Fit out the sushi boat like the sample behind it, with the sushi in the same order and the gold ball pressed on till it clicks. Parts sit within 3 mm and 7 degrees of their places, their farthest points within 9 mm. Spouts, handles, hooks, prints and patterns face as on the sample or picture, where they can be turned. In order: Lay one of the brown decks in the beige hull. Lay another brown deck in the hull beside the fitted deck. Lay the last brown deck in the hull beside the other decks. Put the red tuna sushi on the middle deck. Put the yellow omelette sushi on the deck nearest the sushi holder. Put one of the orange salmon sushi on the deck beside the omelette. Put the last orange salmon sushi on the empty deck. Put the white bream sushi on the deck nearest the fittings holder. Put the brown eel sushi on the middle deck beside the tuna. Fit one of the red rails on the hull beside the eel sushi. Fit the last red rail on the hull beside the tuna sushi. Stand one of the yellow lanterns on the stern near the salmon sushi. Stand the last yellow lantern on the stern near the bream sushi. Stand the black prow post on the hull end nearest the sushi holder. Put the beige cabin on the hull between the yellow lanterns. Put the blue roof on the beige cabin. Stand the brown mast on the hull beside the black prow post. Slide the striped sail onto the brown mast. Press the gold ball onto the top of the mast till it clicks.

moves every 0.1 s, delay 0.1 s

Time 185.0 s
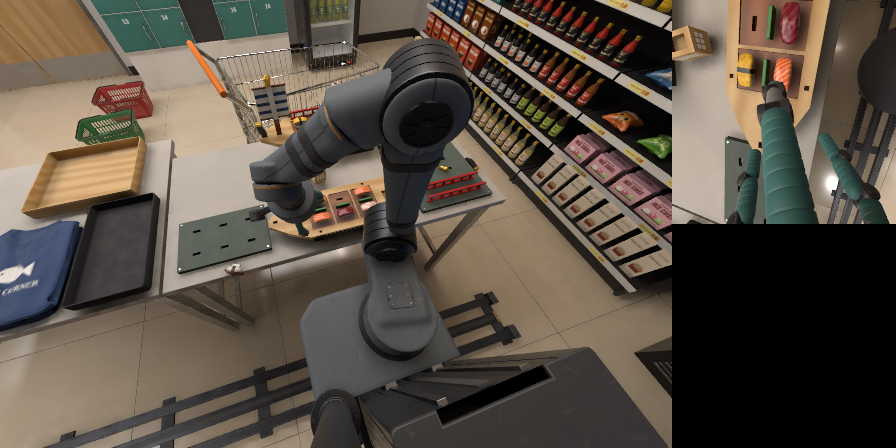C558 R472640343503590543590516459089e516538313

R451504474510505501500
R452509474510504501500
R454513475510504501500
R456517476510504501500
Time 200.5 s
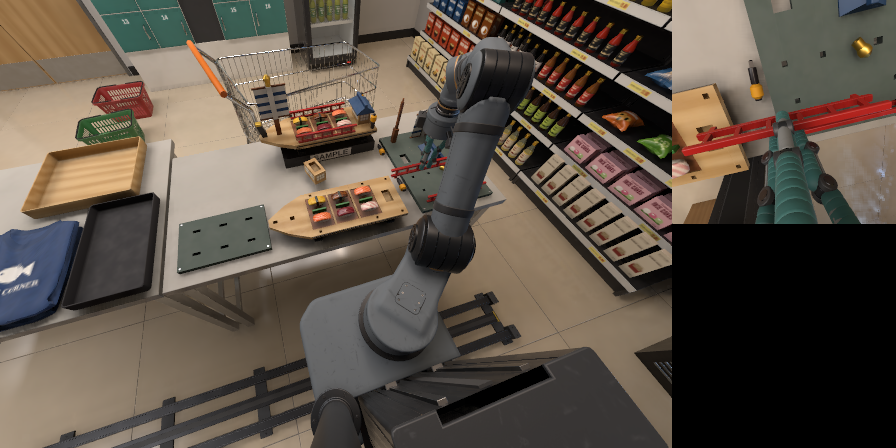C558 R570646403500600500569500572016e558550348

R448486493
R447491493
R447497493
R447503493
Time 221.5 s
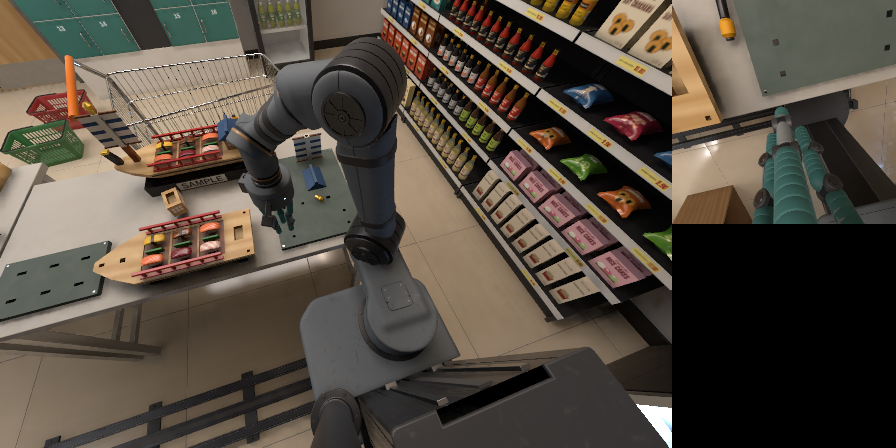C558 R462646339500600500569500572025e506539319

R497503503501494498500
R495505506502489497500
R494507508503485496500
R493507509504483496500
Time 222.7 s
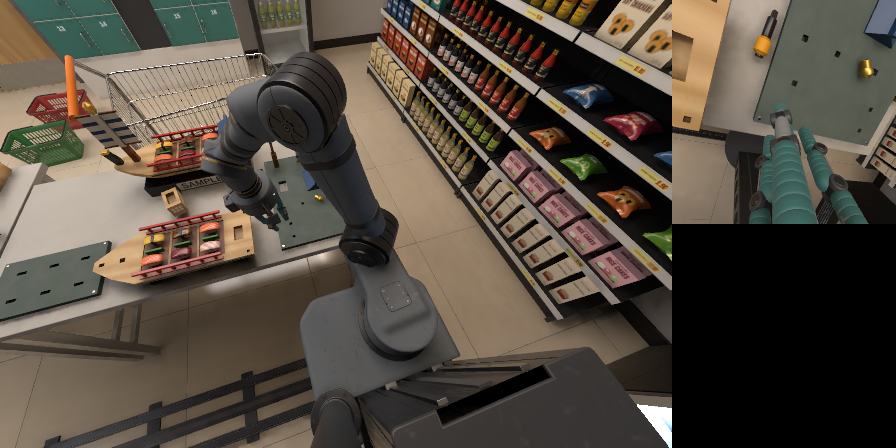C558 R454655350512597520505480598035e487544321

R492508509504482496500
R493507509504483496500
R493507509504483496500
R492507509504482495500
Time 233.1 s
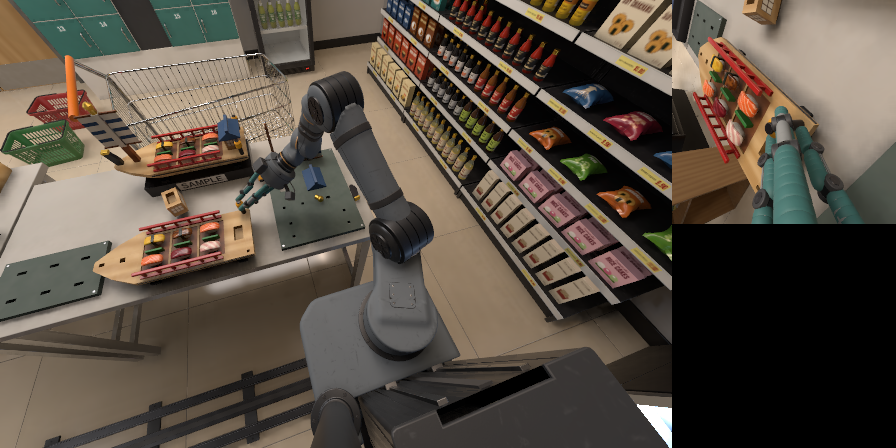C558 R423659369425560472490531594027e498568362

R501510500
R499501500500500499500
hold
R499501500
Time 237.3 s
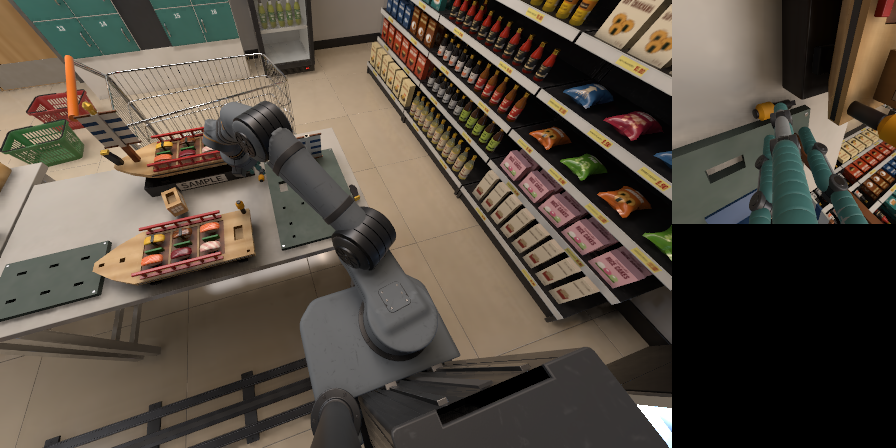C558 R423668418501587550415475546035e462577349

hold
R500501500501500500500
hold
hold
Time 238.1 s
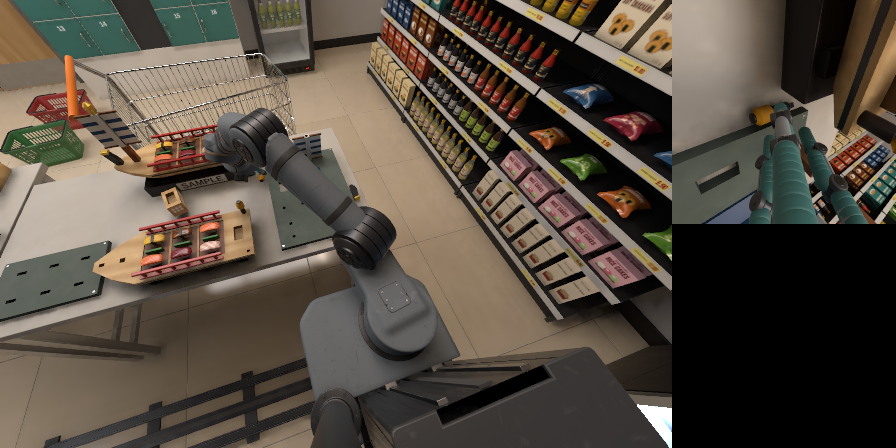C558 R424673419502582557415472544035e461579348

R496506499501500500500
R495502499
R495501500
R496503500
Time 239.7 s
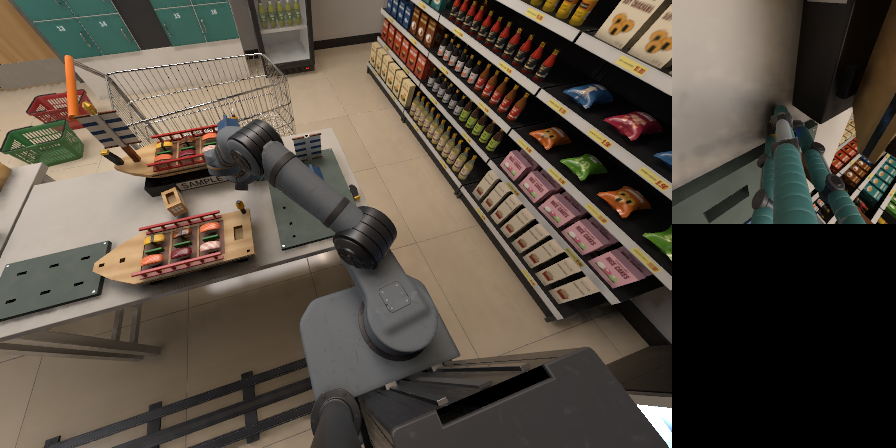C558 R421679418502581559415471543029e459584348

hold
hold
hold
R500498500
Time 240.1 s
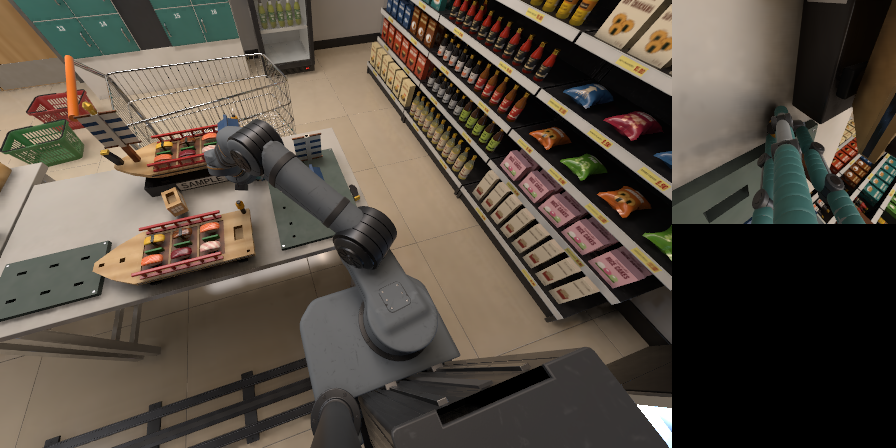C558 R421679418502581559415471543028e458584348

R500493500
R500488499
R500485500
R500486500
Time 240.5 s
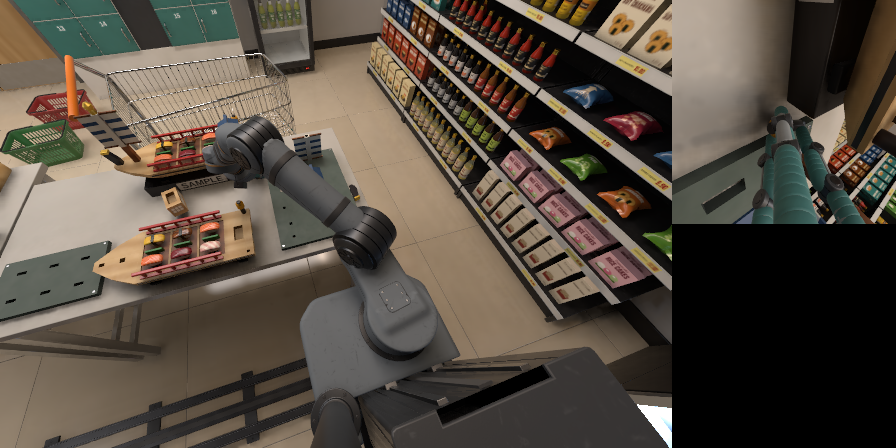C558 R421674418502581559415471543027e459581348

R501493500
hold
hold
R500500500
R501498499
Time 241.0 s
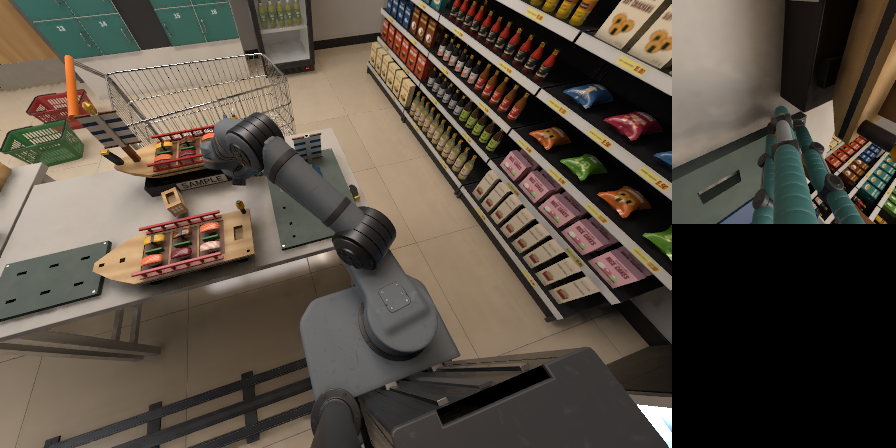C558 R421672418502581559415471543027e460580347

R508490494497501501500
R516481488494501502500
R524471482491501502500
R529465478488501502500
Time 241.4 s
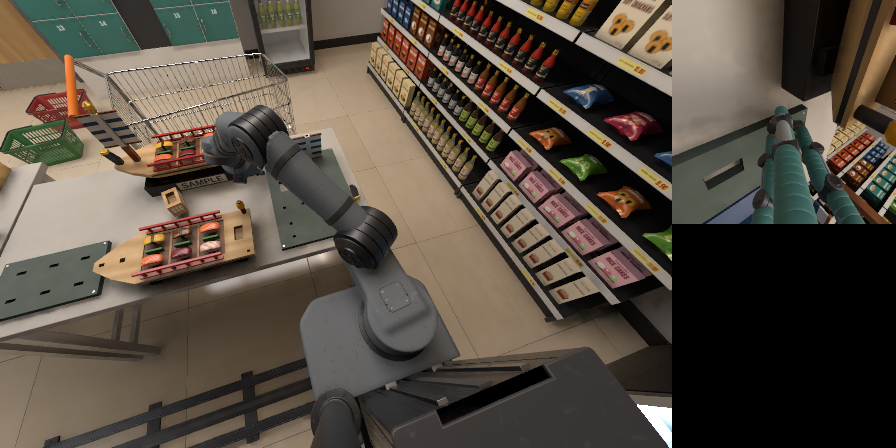C558 R426666414501584554416471545027e467569346

R532464475486501503500
R533467474485502503500
R532474473483502504500
R530481473481502504500
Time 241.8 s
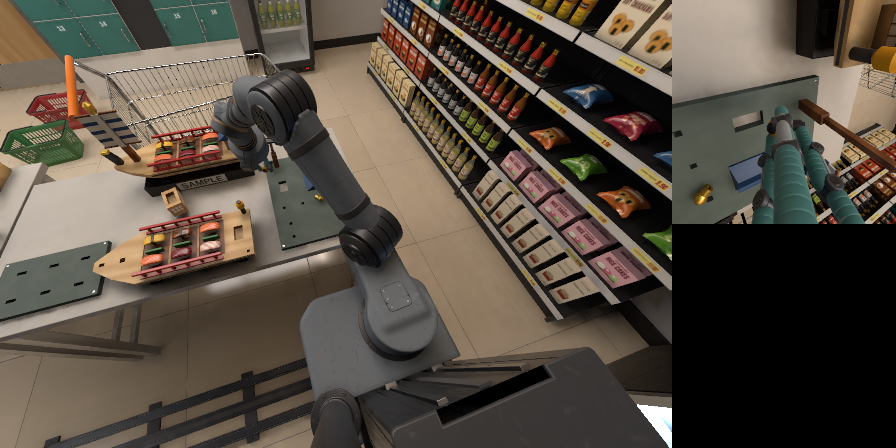C558 R439651404497593537418477552027e483555343

R528487474480502504500
R526491475480502505500
R525495476481502505500
R525497476481502505500
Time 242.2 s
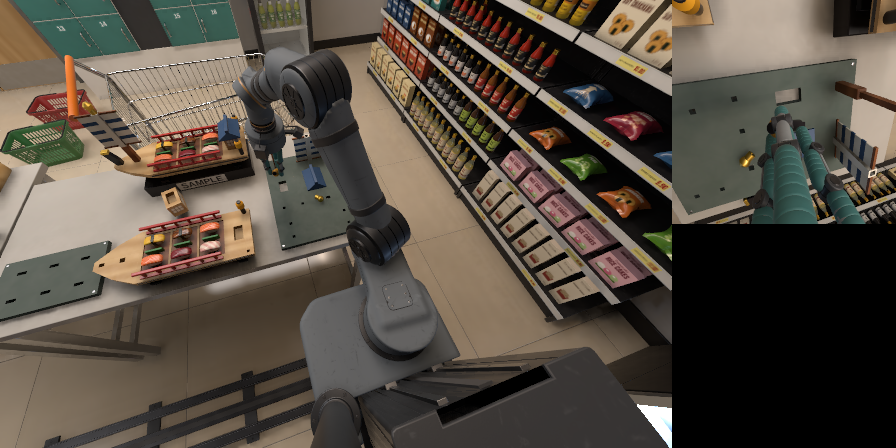C558 R453646391490599506421488560027e496551345

R525497476481501505500
R527498475481501505500
R529499475481502505500
R531499475481502505500
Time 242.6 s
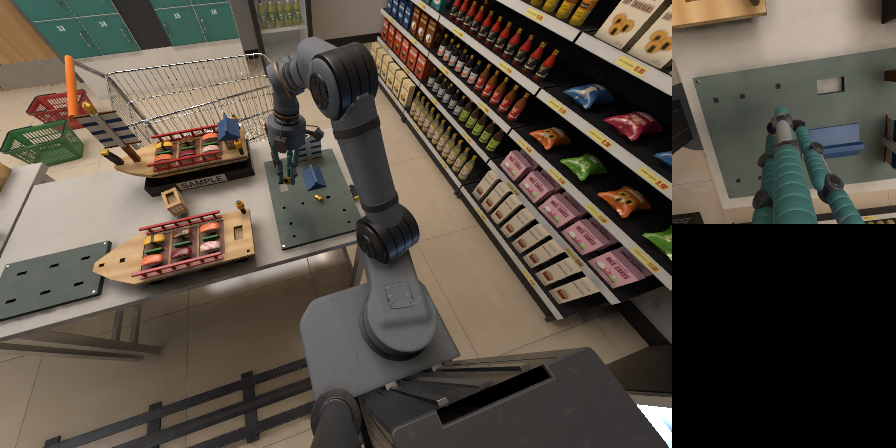C558 R465645380482596480423499564027e506551349

R534500474481502505500
R536502474481502504500
R537503474481501504500
R538503473481501505500
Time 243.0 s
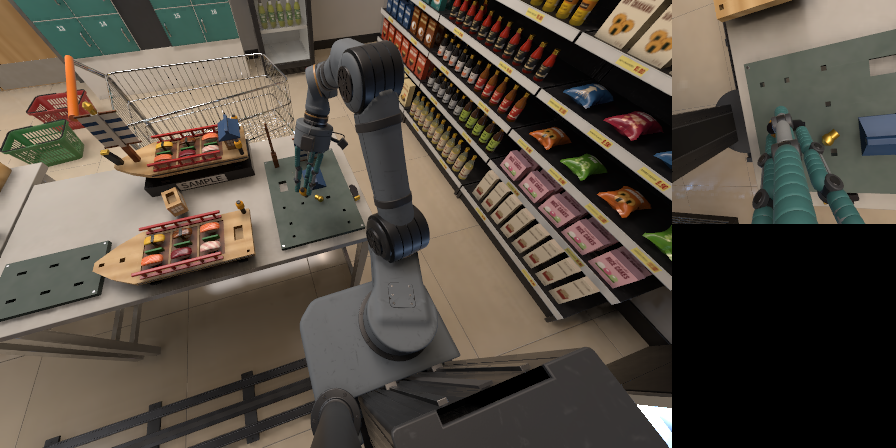C558 R478645371476587458425510565027e517553355

R538503473481502505500
R536502475483502504500
R529501481486501503500
R520501487490500502500
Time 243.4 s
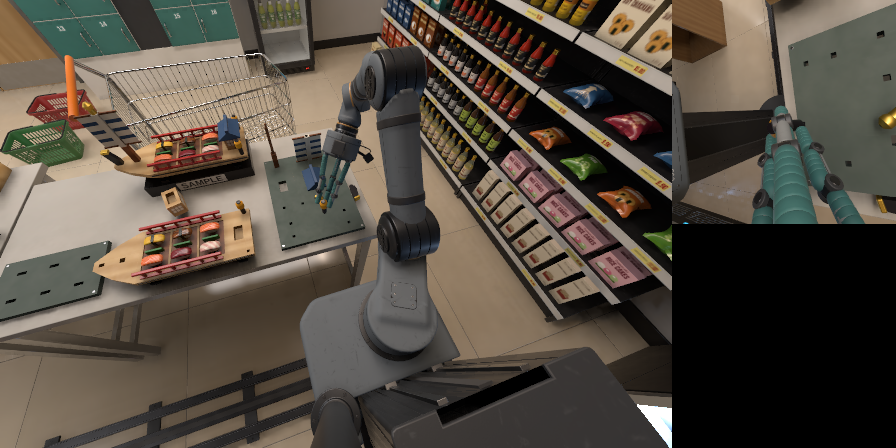C558 R494646360468572438425521563027e528557362

R510501493
hold
hold
hold
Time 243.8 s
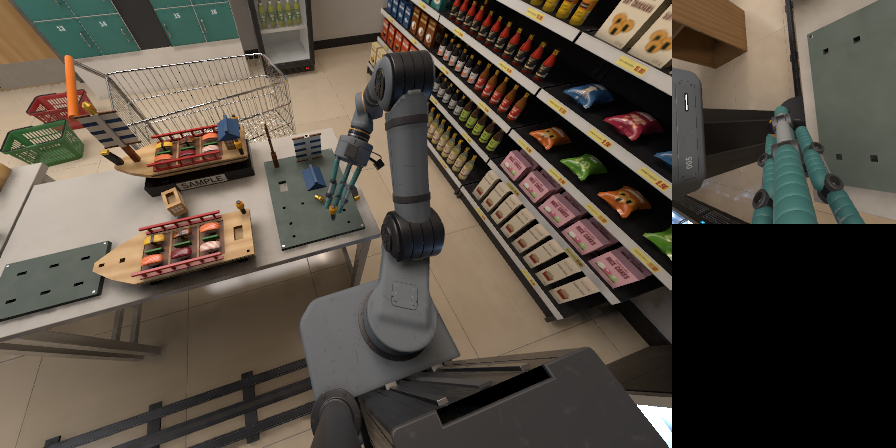C558 R498646357467567433425524561027e530558363

R500501500499500500500
hold
R500500500500500500500 B500503500
B500510500
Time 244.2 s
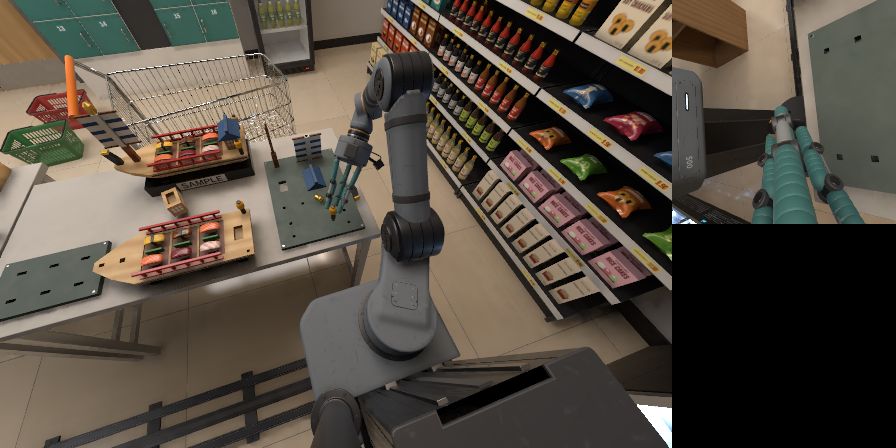C558 R497646357467567433425525561027e529559363

B500522500
B500533500
B500543500
B501551500
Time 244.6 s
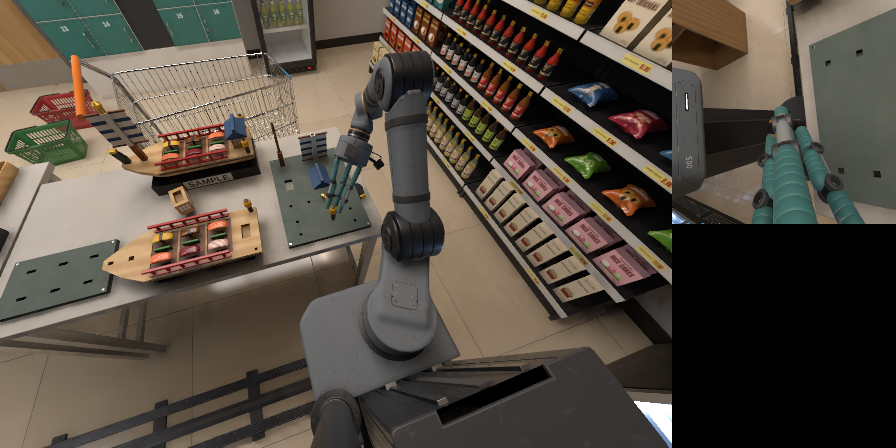C558 R497646357467567433425525561027e527559362

B501558499
B500562499
B500564500
B500565500
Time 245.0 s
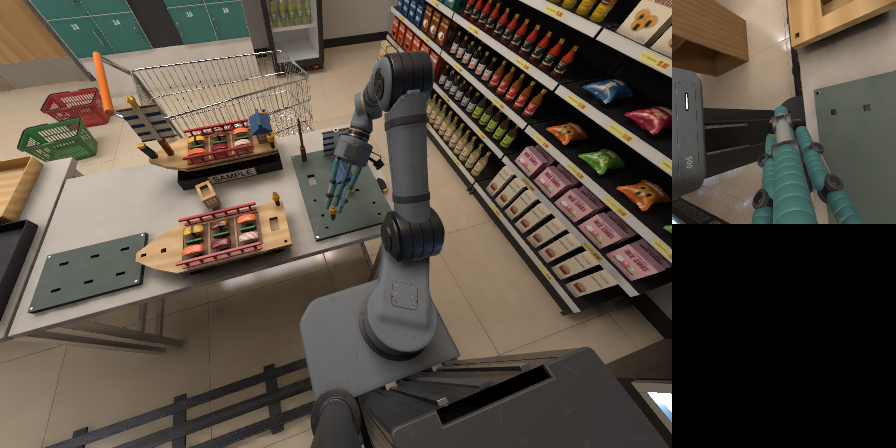C558 R498646357467567433425525561027e526559362

B501563500
B501559500
B500552500
B500545499
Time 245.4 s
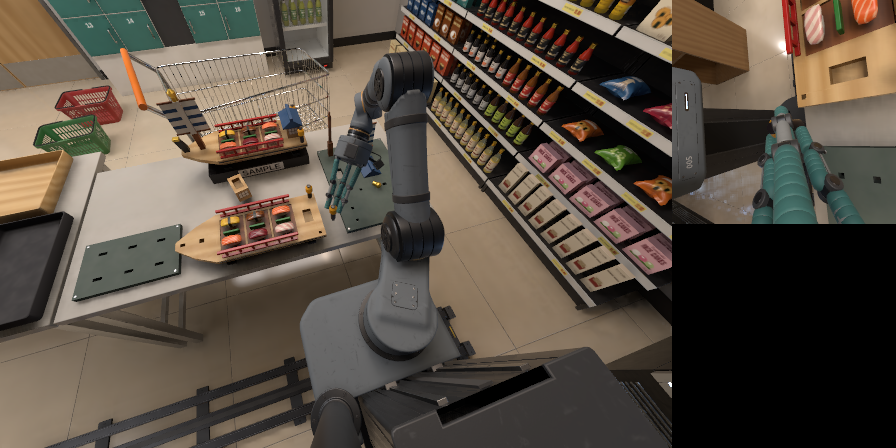C558 R498646357468567433425525561027e530559363

B500536499
B500526500
B500514500
hold
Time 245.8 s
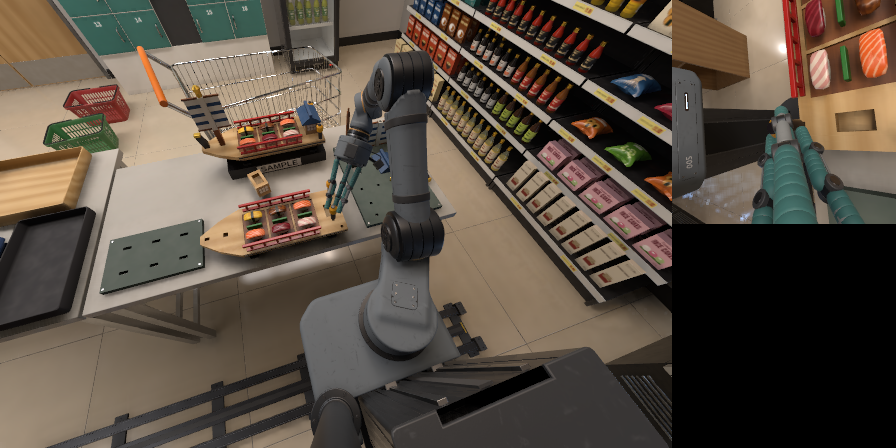C558 R498646357468567433425525561027e531559363

hold
hold
hold
hold
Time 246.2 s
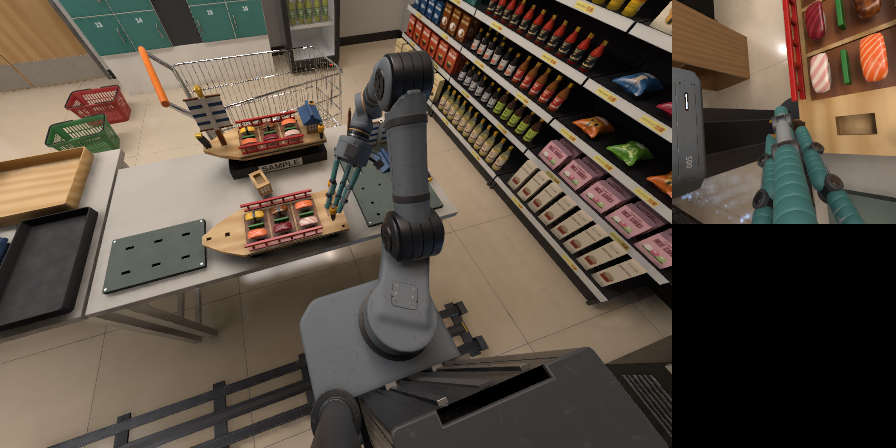C558 R498646357467567433425525561027e530559363

hold
hold
R509507500
R518513499
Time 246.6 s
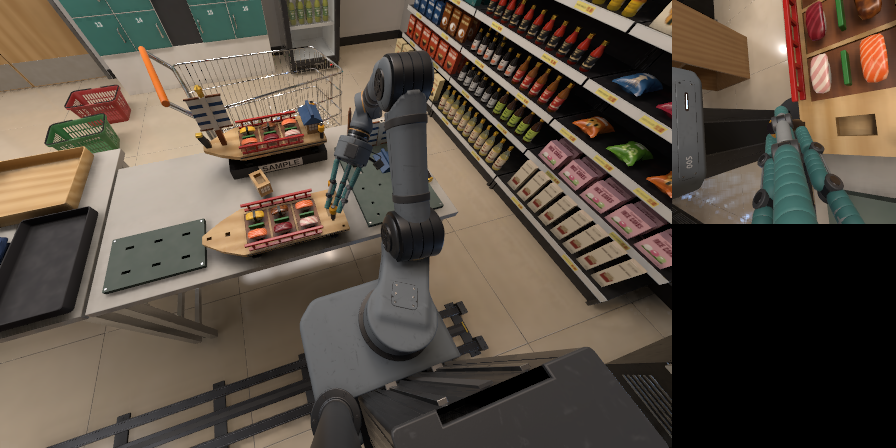C558 R499647357468567433425525561027e531559364

R521515499
R518512499
R510507499
R503502500
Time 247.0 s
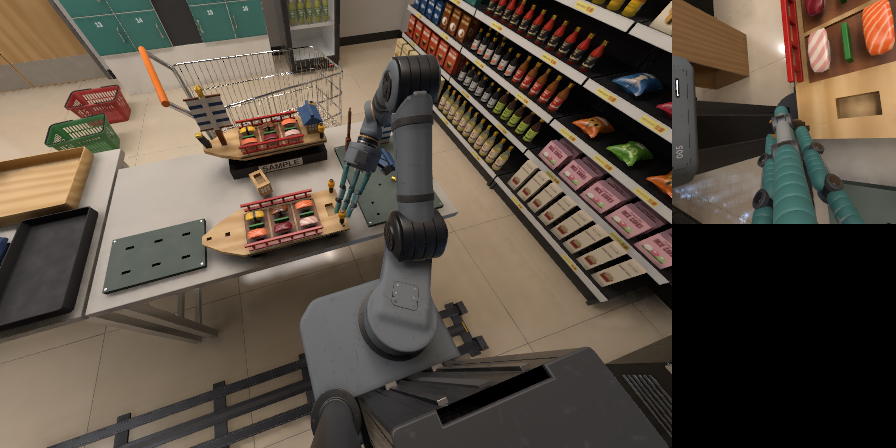C558 R506652356467566433425525561027e535561365

hold
R500500500500499500500
hold
hold
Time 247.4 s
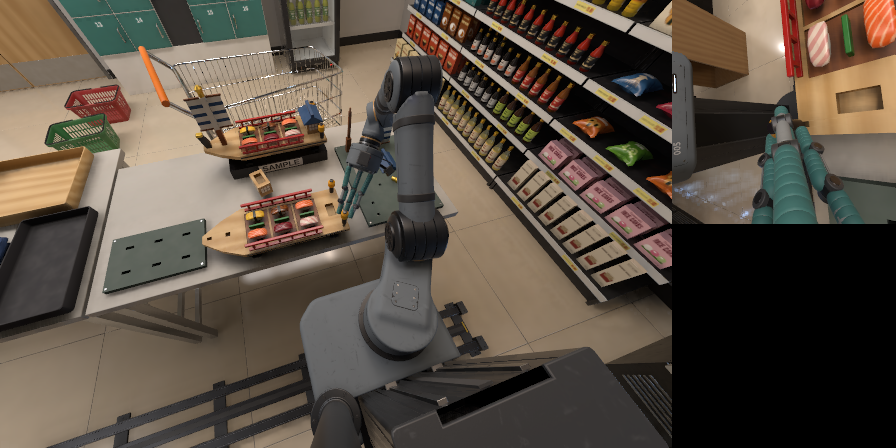C558 R506653356468567433424525561027e535562366

R500502501
R500504502
R500505501
R500505501500499500500
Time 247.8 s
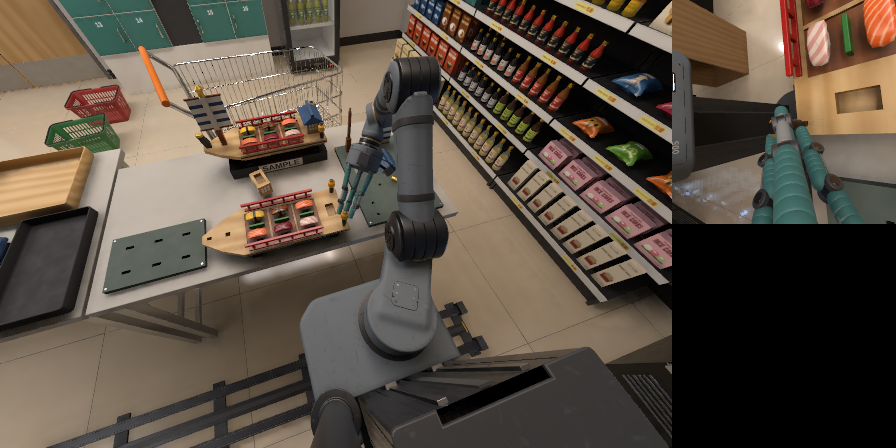C558 R506654357468567433424525561027e535563367

R500505500
R500505500
R500505500
R500506500
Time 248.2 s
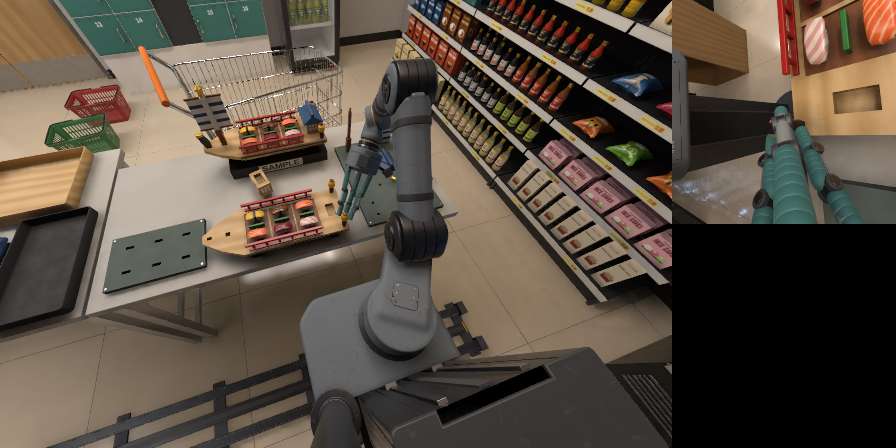C558 R506656357468566432424525560027e535564368

R500506500
R500506500
R500506500
R500507500
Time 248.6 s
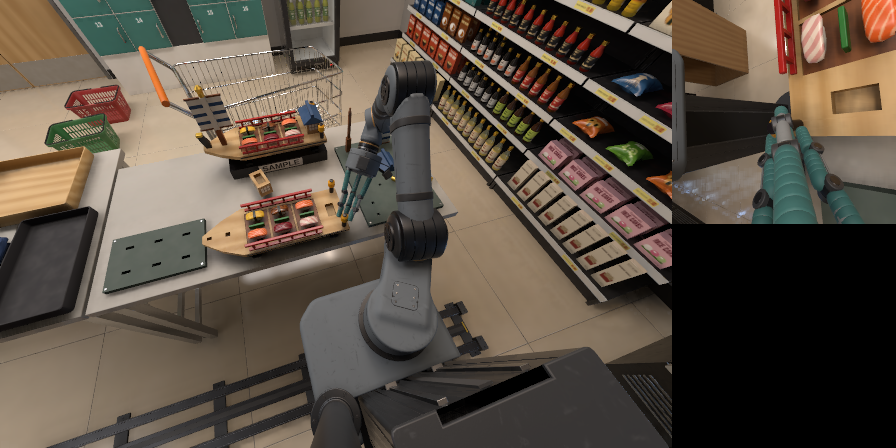C558 R506658357468566432424525560027e534565369

R500508501
R500500501501500500500
hold
hold
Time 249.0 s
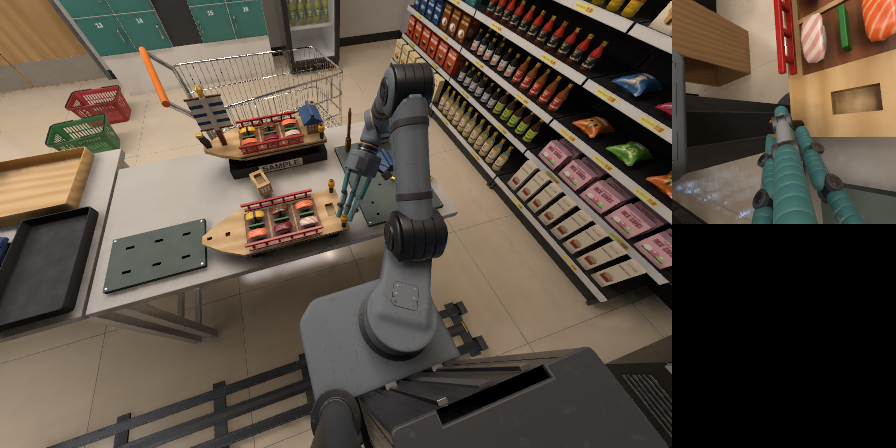C558 R507658357468566432424526560027e534565369

hold
hold
hold
R500500500500500500512
hold
